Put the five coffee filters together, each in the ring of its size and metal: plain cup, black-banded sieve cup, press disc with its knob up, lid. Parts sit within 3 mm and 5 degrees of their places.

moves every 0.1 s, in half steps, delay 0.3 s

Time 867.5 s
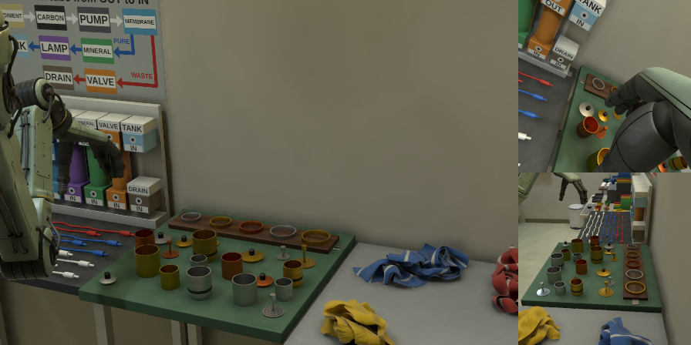C521 R393667677500600500564500577115t519487648i527625649m505626650r484626645e381671591

hold
Rm500498500
Ri497500500m500477498r500488501
Ri495500500m501448482r500451492
Ri493500499m502435455r502430465
Rm502452449r503439437
Rm502479463r504471444
Rm501495485
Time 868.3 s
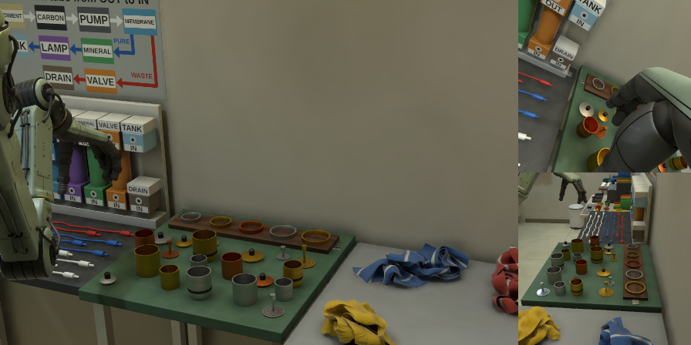C521 R393667677500600500564500577092t519487648i522624649m506574631r483577636e381671591

Rm501498492r500500491
Rm500500494
Rm500500496 B505500500
B516500500
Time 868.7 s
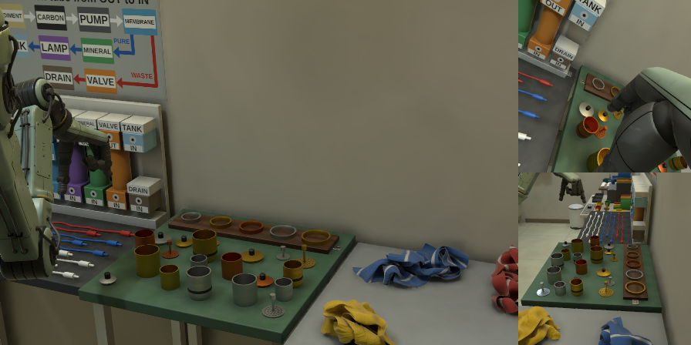C521 R393667677500600500564500577080t520487647i520621650m508552594r487548581e381671591

B529500500
B534500500
B530500500
B517500500
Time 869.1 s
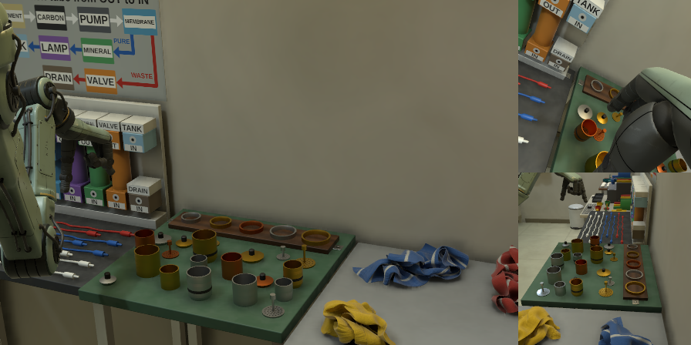C521 R397666681500600501564499577081t520487647i520621650m508553590r487548580e386671596

hold
hold
hold
hold
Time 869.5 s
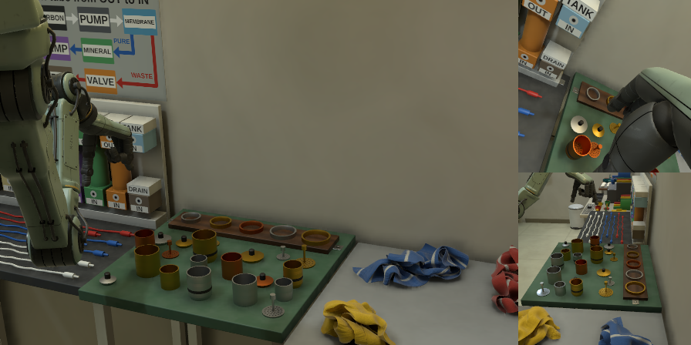C521 R404667689500600500564501577080t520487647i520621650m508553590r487548580e391671603

hold
hold
hold
hold
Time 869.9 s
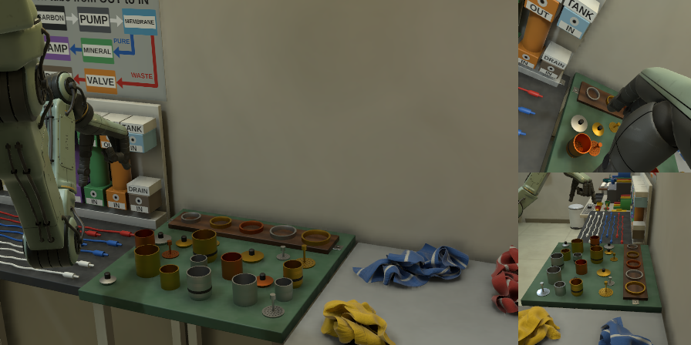C521 R403667689500600500564500577080t520487647i520621650m508553590r487548580e391671602

hold
R503502501i500501500
R505508497t500503501i500497500
R509516491500498500500t500507501i500494500
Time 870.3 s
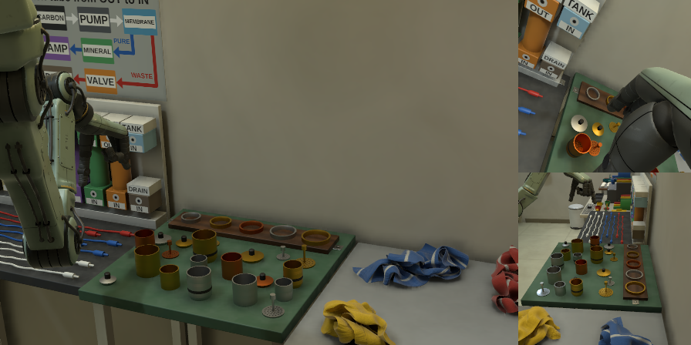C521 R403667688500600500564500577080t520487647i520621650m508553590r487548580e391671602

R517532485500496500500t500510501i500491500
R528548480500494500500t500511500i500490500
R536564474500492500500t500510500i500495500
R541574469500490500500t500506500i500495500
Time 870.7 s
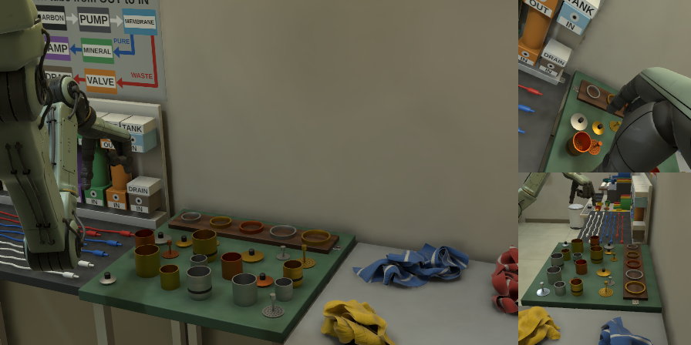C521 R405671687500600500563500578070t520494649i520614650m508553590r487548580e392673599

R542578467500488500500t500505500
R542576467500490500500i500497500r500500499
R541572469502490499500t500511500i500490500m500500497r500500497
R538566473502490499500t499502500i499499500m500500499r500500499
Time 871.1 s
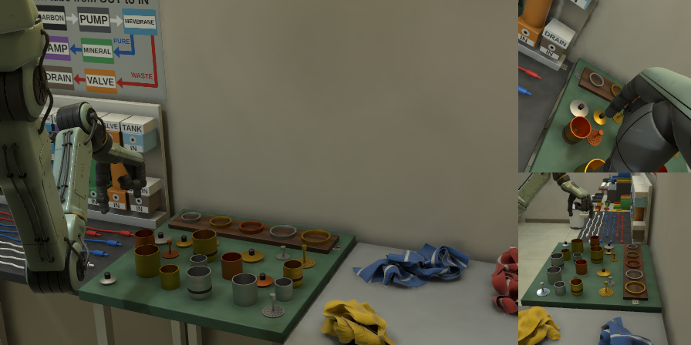C521 R414687680500600499557501582057t520503649i520607650m508553590r487548580e396679583

R531554476500494500500m500500501r500500501
R523540482500496500500m500500502
R515528489500496500500t500498500i500502500m500500501
R508518494
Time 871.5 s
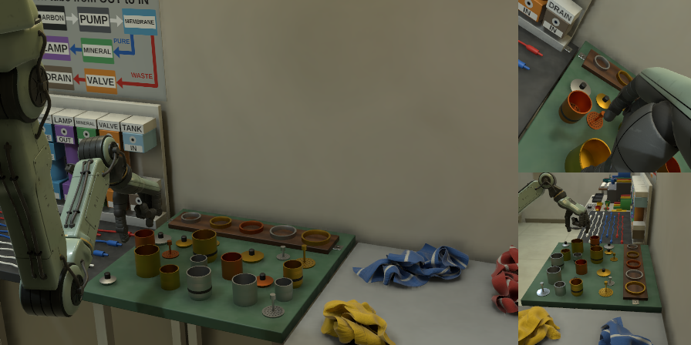C521 R422701674500600499551501586050t519508649i519604650m508552589r487548579e397681570

R504506498
R502500499502500499500
hold
hold
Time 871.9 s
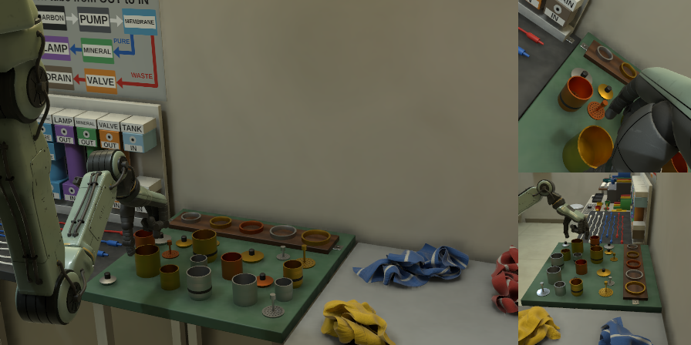C521 R424705673500600499549501587053t519507649i519605650m508552590r487548580e397682567

R499514498t500502500i500499500
R499528498t500505500i500496500
R499532498
R501528497t500505500i500496500
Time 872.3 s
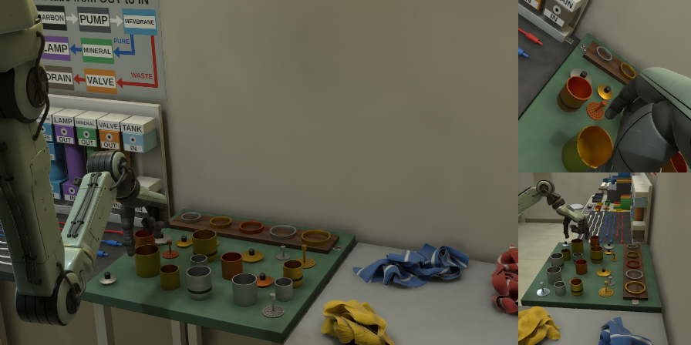C521 R424706672500600500549500587053t519507649i519605650m508552590r487548580e396682566

R500516500t500504500i500496500
R500508500t500504500i500496500
R500504500t500504500i500495500
Rt500504500i500495500
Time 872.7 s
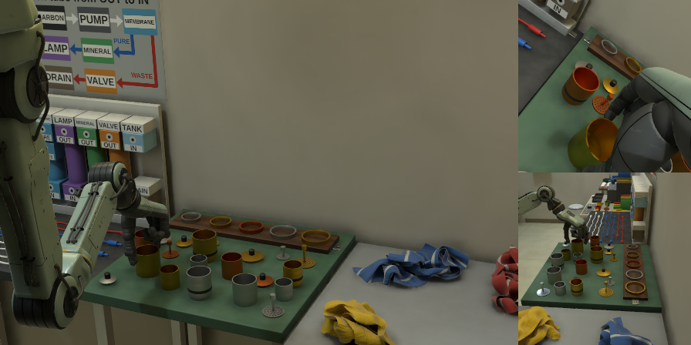C521 R424712672500600500549500587045t519513649i519600650m508552590r487548580e396682564

Rt500504500i500495500
Rt500504500i500495500
Rt500504500i500495500
R500498500t500502500i500497500
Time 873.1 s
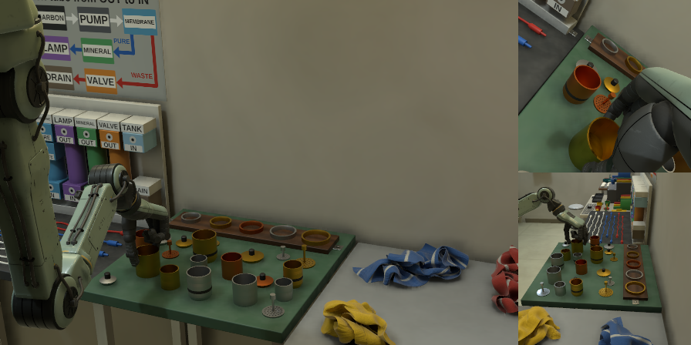C521 R424713672500600500549500587037t519517649i519595650m508552590r487548580e396682564

R500486500t501507499i501493499m500500497r500500497
R501472502t501512498i501488498m500499496r500500496
R503446501t501512498
R507426501t501514498i502486498m500500496r500500496
R523424507m500500496
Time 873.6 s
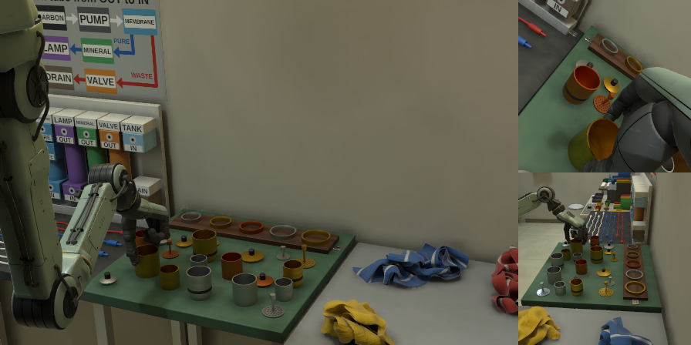C521 R424711672500600500549500587035t519518649i519593650m508552588r487548578e396682565

R543434515m500500496r500500497
R570456522i501487498m500500496r500500497
R591478527
R601494529m500500496r500501497
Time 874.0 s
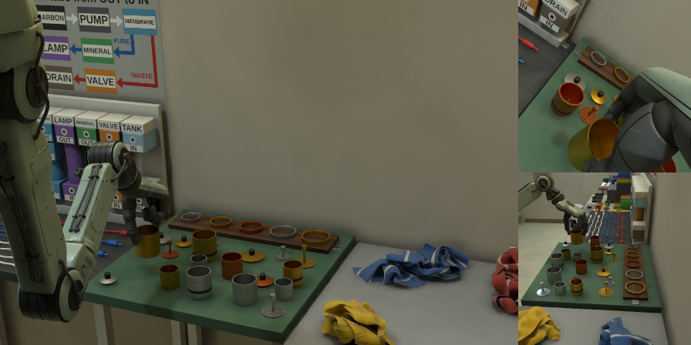C521 R428696673500600500549500587034t519519648i520592650m508552583r487548574e399681574

R605500530
R605504530m500501497r500501497
R604506532
R604506532501502497500m500502498r500501498
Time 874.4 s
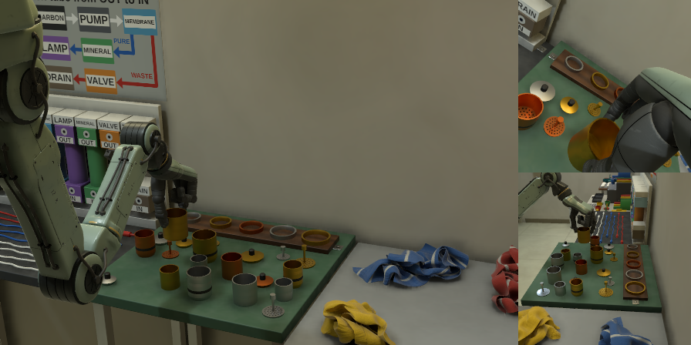C521 R448692679499600500549501587034t520519648i519592650m508552579r487549571e408677585

R606506531
R605506530502502499500r499502499
R605506530
R604504532
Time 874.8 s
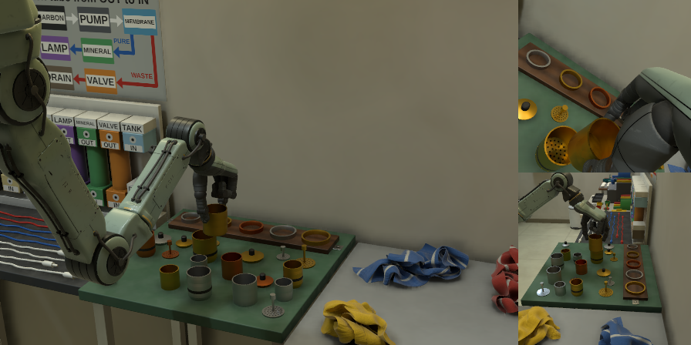C521 R471693686499600499550501587035t520519648i519592650m508554576r487550568e420671594

R604504532
R601506531
R598508528501502497500
R588510527
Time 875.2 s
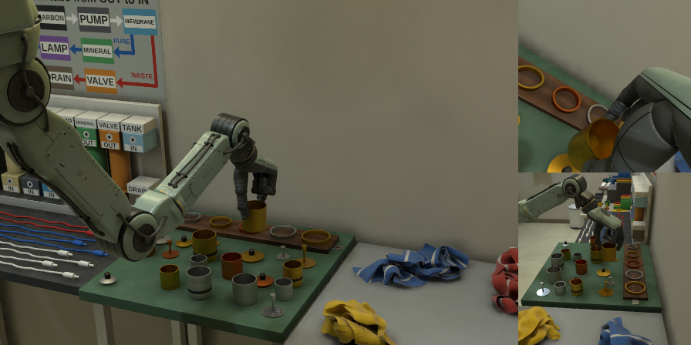C521 R495694693499600499550501587035t520519648i519592650m508554576r486552567e434662603

R576514524
R565520520
R552530517
R539538512
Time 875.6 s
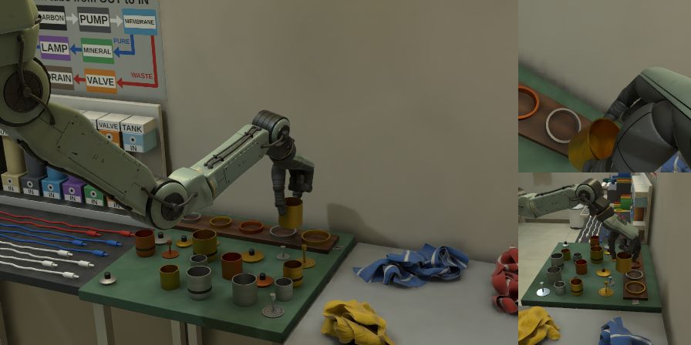C521 R516696699499600499551502586035t520519648i519592650m508554576r486552567e447648611

R520534508
R504522505
hold
R498502501
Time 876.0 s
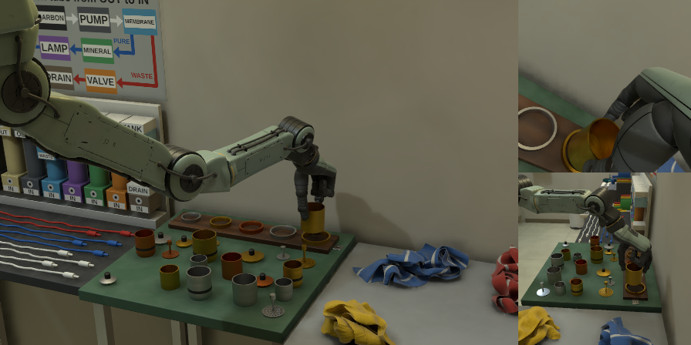C521 R527703702499600499551501586035t520519648i519592650m508554576r486552567e455639614

hold
hold
R502504504
R503506505
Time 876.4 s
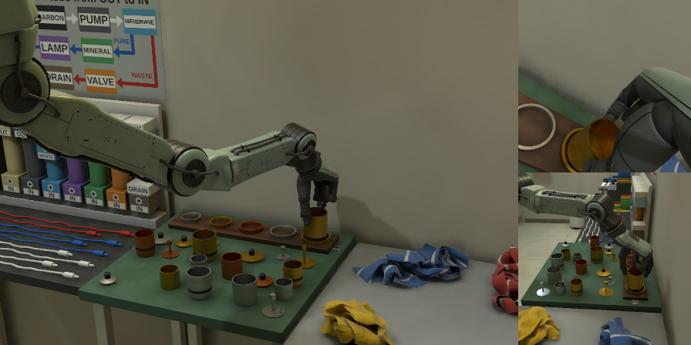C521 R527705702500600500551500586035t520519648i519592650m508554576r486552567e454639614

R500510504
R498516501
R499518498
R502514499
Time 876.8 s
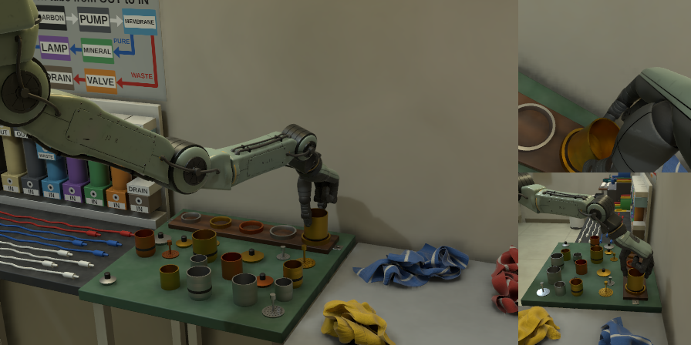C521 R527706703500600500551500586035t520519648i519592650m508554576r486552567e455637615

hold
R500500500
hold
hold
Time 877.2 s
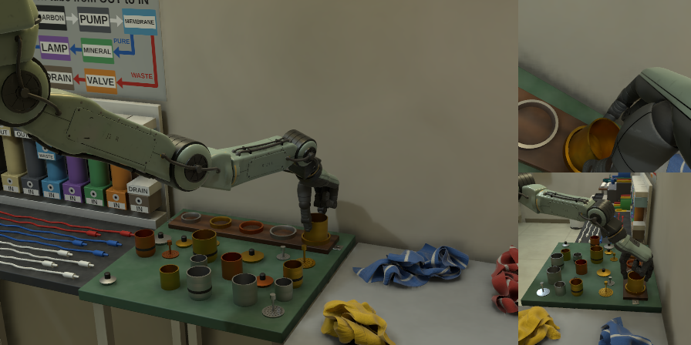C521 R527709703500600500551500586035t520519648i519592650m508554576r486552567e456636616

R500502500t500507499i501493499
Rt500501500i500499500
Rt500499500i500501500
hold
R500502500t500499500i500501500
R500500500t500499500i500501500
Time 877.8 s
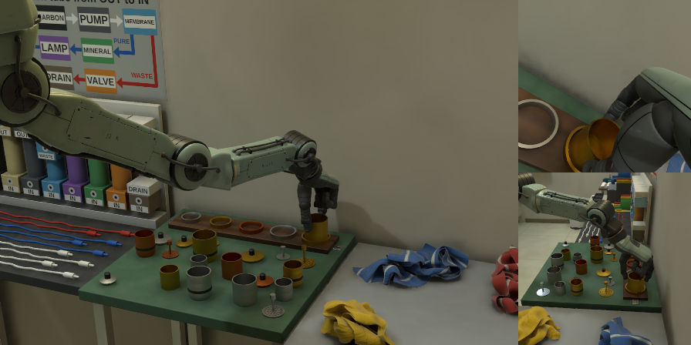C521 R527709703500600500551500586037t520517648i519593650m508554576r486552567e456636616

R500488500t500495500i500505500m500500501r500500501
R499474498t500492500i500509500m500499506r500498505
R493464490m500499507r500499506
R486460480500502500500t500496500m500500507r500499506
R477470467500504500500m500500507r501499506
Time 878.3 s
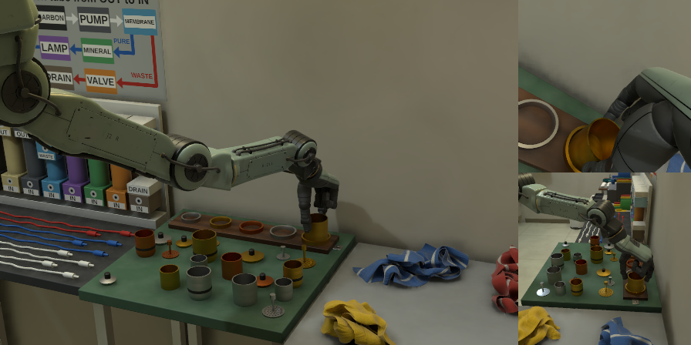C521 R527708703500600500551500586042t520515648i519597650m508554576r486552568e455637615

R472484456m500500506r501499506
R467492449499504503500m500499505r500498505
R463496442499506503500r500499503
R456502432498506501500
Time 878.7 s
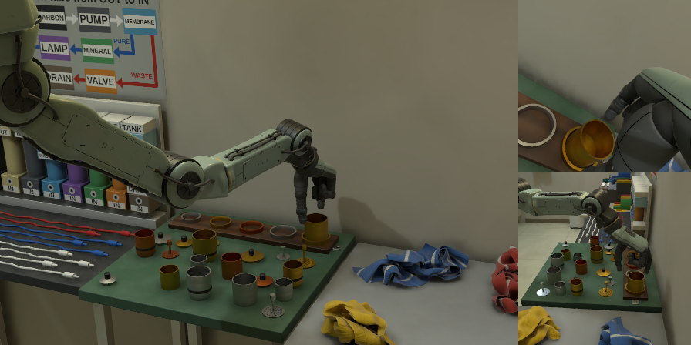C521 R524701697501600500552500585050t520509648i519603650m508553586r486550576e449649608

R450506424498506501500
R444508416498506501500
R442508410499506503500
R441508409499506503500
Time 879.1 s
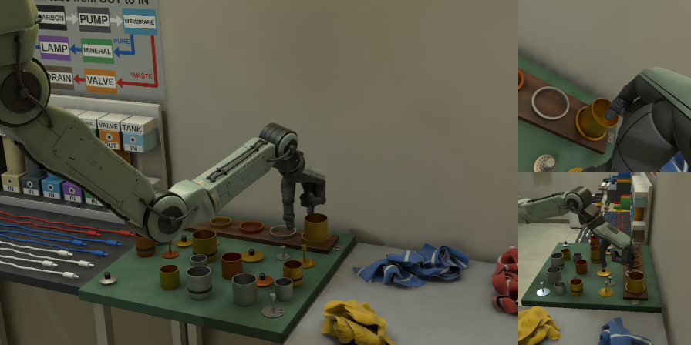C521 R515700684501600500556500583050t520509648i519603650m508552589r487548580e438663597

R441508409498508501500
R439508410498508501500
R439508410499506503500
R442508412497506504500
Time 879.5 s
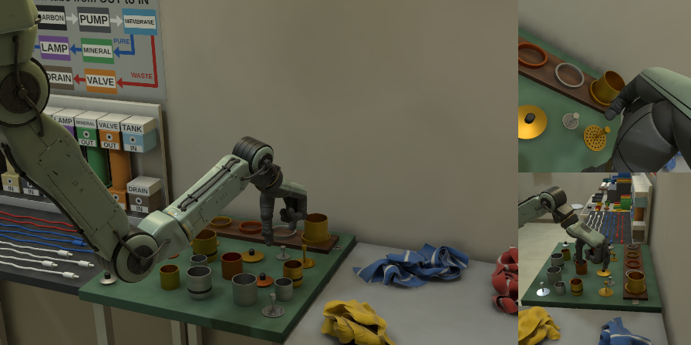C521 R502701664501600501560499580050t520509648i519603650m508552589r487548580e424674582

R448510419496506502500
R456514432498506501500
R468516451
R482516471
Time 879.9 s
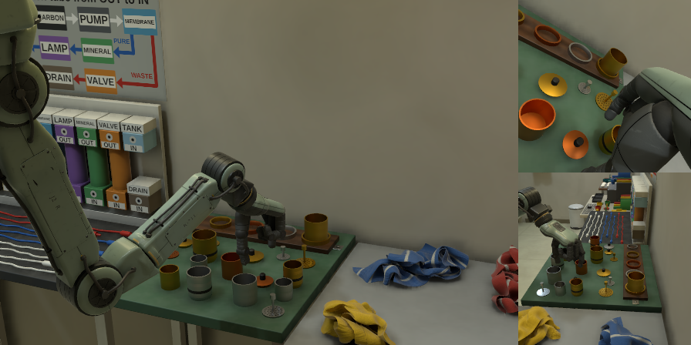C521 R489702645500600501564499577050t520509648i519603650m508552589r487548580e409680568

R491516486
hold
hold
R500500500
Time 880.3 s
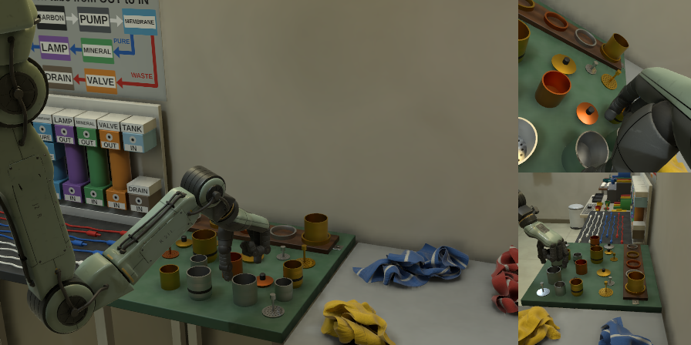C521 R483706635500600500566500575050t520509648i519603650m508552589r487548580e402682562

hold
R500506500t500504500i500497500
R502518499500502500500t500506500i500494500
R501530497t500506500
R501532497t500505500i500495500
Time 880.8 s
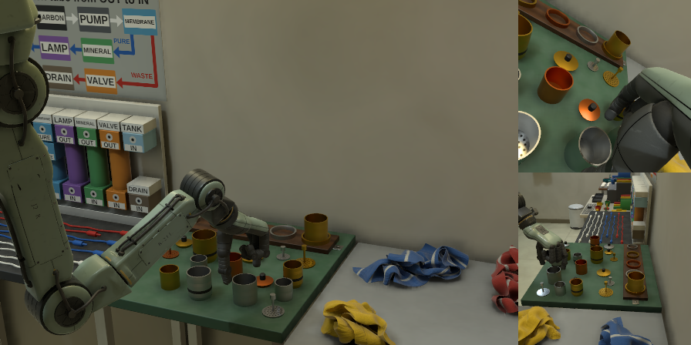C521 R483706635500600500566500575050t520509648i519603650m508552589r487548580e402682562

R499526498t500504500i500495500
R500516500t500504500i500495500
R500508500t500504500i500495500
Rt500504500i500495500
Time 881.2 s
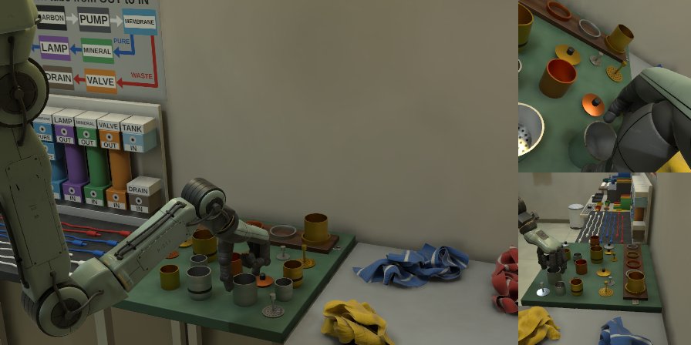C521 R483712635500600500566500575040t520516648i519596650m508552589r487548580e400682561

Rt500504500i500495500
Rt500499500i500499500
Rt501504500i501495500m500500499r500500499
Rt500509499i501491499m500500496r500500496
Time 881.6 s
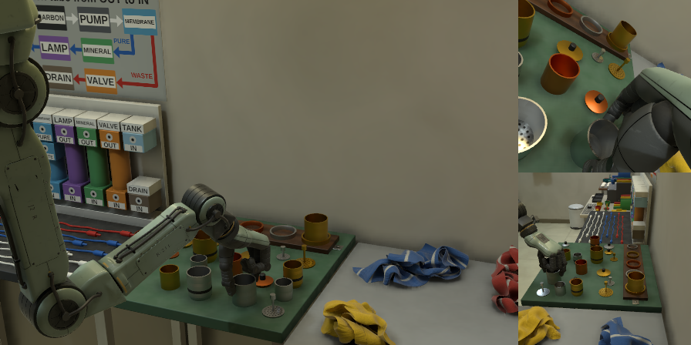C521 R483714635500600500566500575033t519520649i519591650m508552589r487548580e400682561

Rt501513498i502488498
Ri501489498m500500496r500500496
R500496500t501514498i501487498m500500496r500500497
R501486502m500500496r500500497
R503470505m500500496r500500497
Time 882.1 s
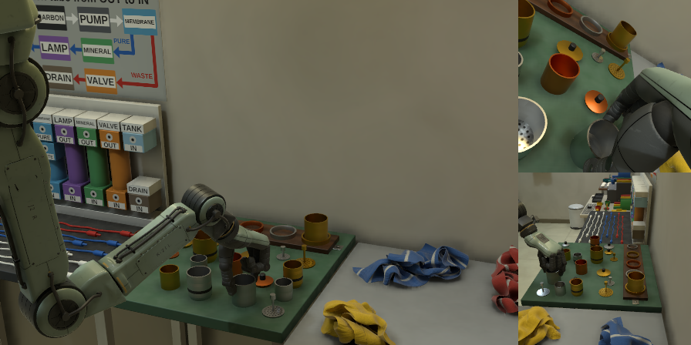C521 R483714635500600500566500575031t520521648i520589650m508552585r487548576e400682561

R505452520m500500496r500501497
R512444539
R519454564m500500497r500501497
R527470585
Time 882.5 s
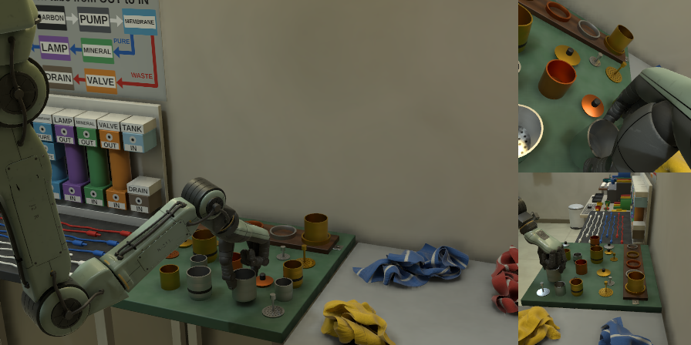C521 R484708637500600500567500575031t520521648i519589650m508552580r487549572e403682563

R530484599m500501498r500501497
R531494603
R531498603
R531498603m500501499r500501499
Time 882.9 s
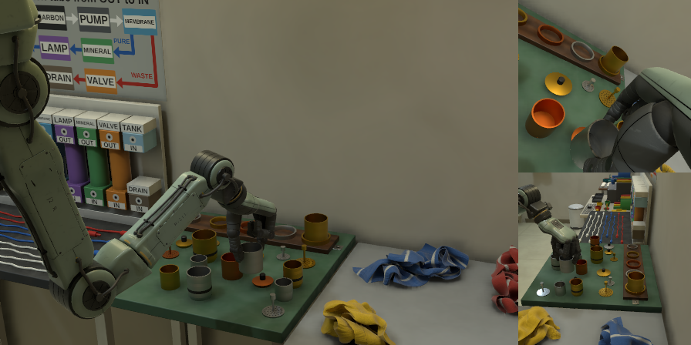C521 R489701654500600499567501575031t520521648i519589650m508553577r487550569e415678575

R531498603
R531500603
R531500603
R531500601
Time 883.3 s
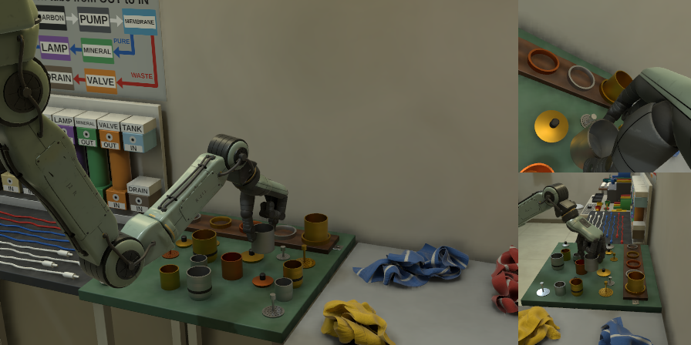C521 R496700677499600499566501575032t520521648i519589650m508554576r487551567e426671591

R529502593
R527506585
R523516571
R517522554
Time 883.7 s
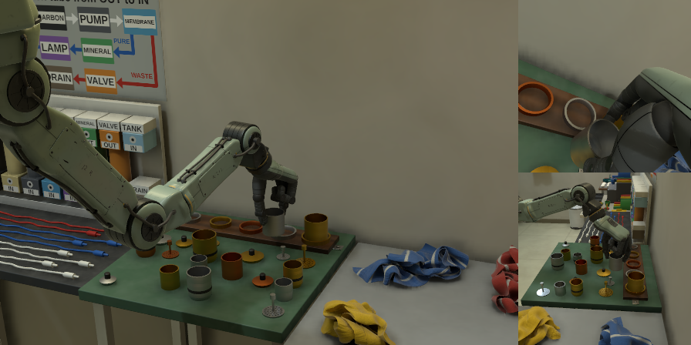C521 R503701699499600499566501575032t520521648i519589650m508554576r487551567e434659607

R509524529
R505520511
R501514502
hold
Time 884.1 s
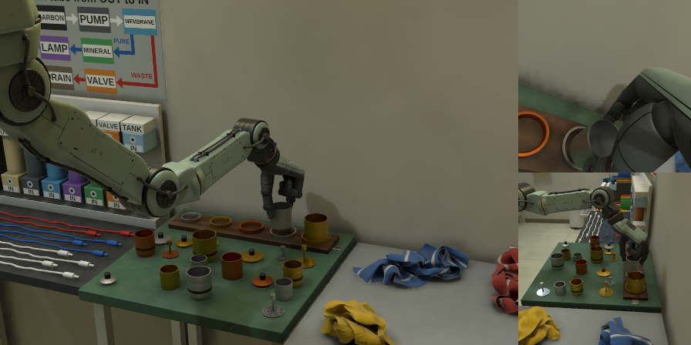C521 R506704711500600499566501575032t520521648i519589650m508554576r487551567e439649617

hold
hold
R503502501
R504506503
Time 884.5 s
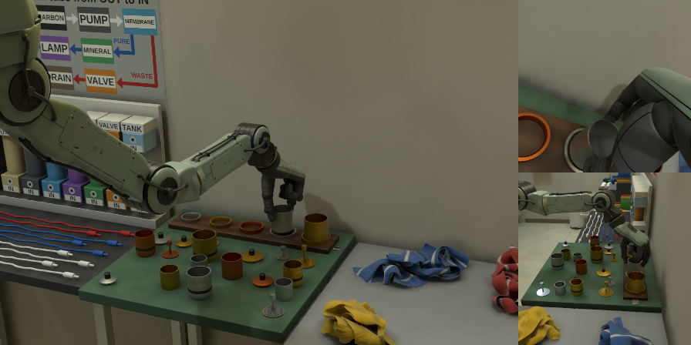C521 R507706712500600500566500575032t520521648i519589650m508554576r487551567e439649617

R504512503
R502516499
R499516498
R500512500
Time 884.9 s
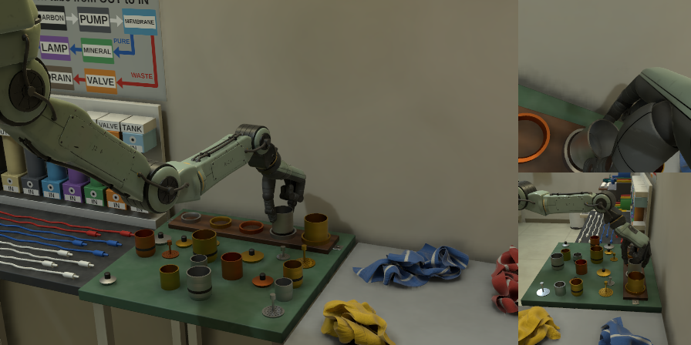C521 R507708712500600500566500575032t520521648i519589650m508554576r487551567e439648617

hold
R500500500
hold
hold
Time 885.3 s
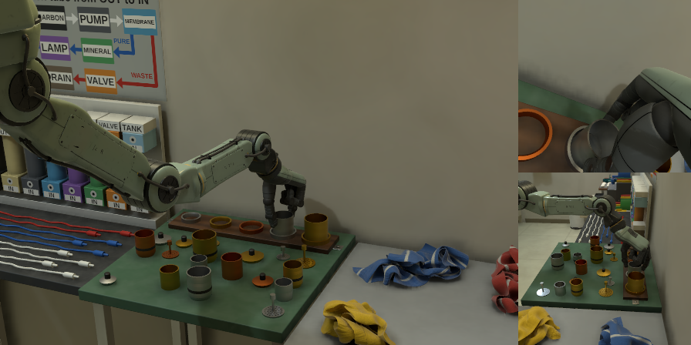C521 R507710712500600500566500575032t520521648i519589650m508554576r487551567e439648617

R500500500t500507499i501493499
R500502500t500501500i500499500
Rt500499500i500501500
hold
Rt500499500i500501500
R500498500t500499500i500501500
R500488500t500495500i500505500m500500501r500500501
R499476498t500492500i500509500m500499506r500498506
R492464488m500499507r500497508
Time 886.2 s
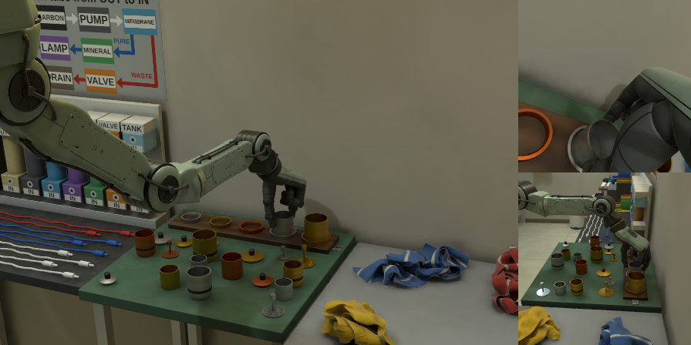C521 R507711712500600500566500575035t519519648i519592650m508554576r487551567e439648617

R483458475500498500500t500496500m500500507r500497508
R471468458t500499500m500500507r500499507
R462482445498498501500m500499506
R455492435498496501500m500499505
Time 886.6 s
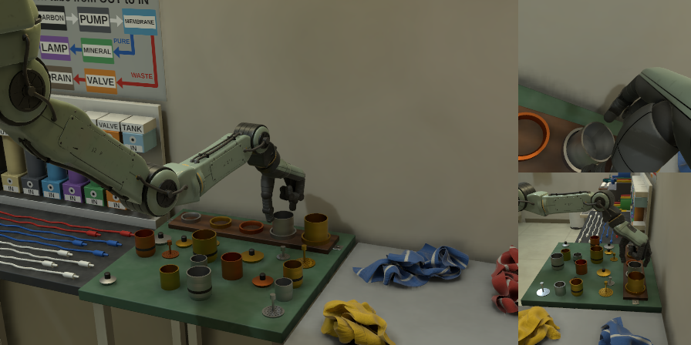C521 R505703709500600500566500575046t519511648i519600650m508553582r487548575e438652614

R448498425r500500501
R443502414499496503500r500500501
R439504410499496503500
R439506410498496501500
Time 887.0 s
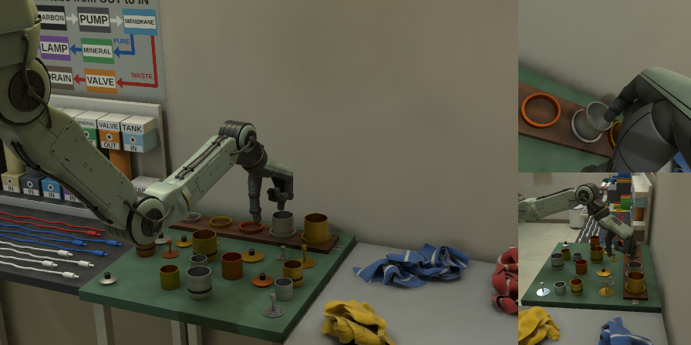C521 R496700696501600500565499576046t519511648i519600650m508552589r487548579e429664602

R442510410498496501500
R446516419496496502500
R455522435496496502500
R469526453
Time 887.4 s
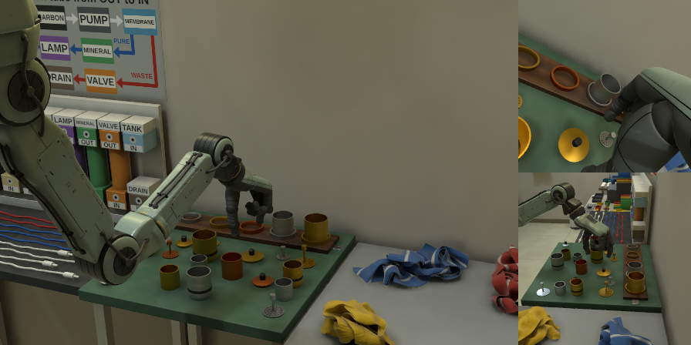C521 R482701676501600501562499578046t519511648i519600650m508552589r487548580e417675585

R483526475499498503500
R493520490
R498512496
hold
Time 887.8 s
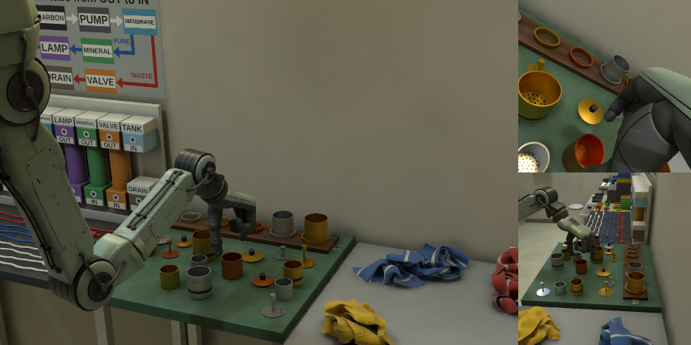C521 R475706665500600500560500580046t519511648i519600650m508552589r487548580e410679575

hold
R503514501t500502500i500499500
R503528501t500505500i500496500
R502532499t500506500i500495500
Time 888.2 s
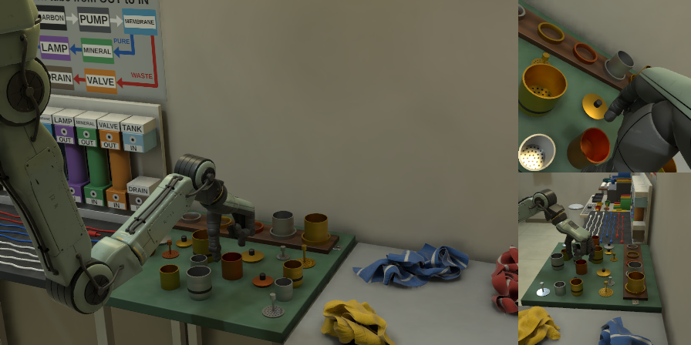C521 R475708665500600500560500580046t519511648i519600650m508552589r487548580e409679575

R501526497t500505500i500495500
R499518498t500504500i500495500
R498510501t500504500i500495500
Rt500504500i500495500
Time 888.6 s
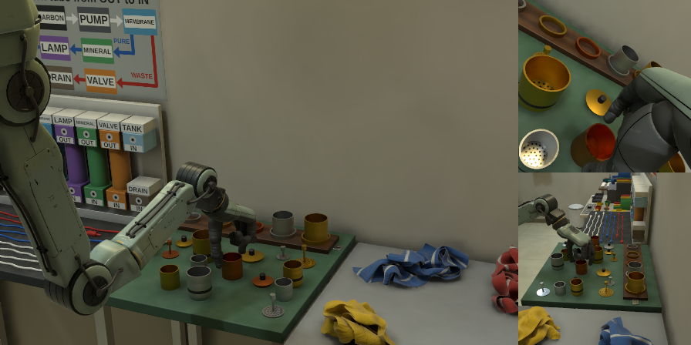C521 R475714665500600500560500580038t519517649i519596650m508552589r487548580e409680574

R500502500t500504500i500495500
Rt500504500i500495500
Ri500495500
Rt500499500i500499500
